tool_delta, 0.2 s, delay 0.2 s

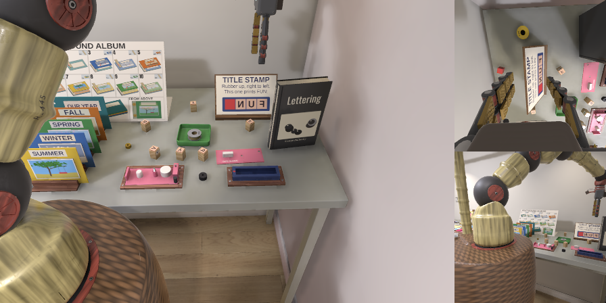R 109 358 873, 0 100 1, 5 1 -100, 66. Base. Camera 567, 1 66 75, 100 -2 0

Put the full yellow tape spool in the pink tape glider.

R501500500500500500500 B521428500
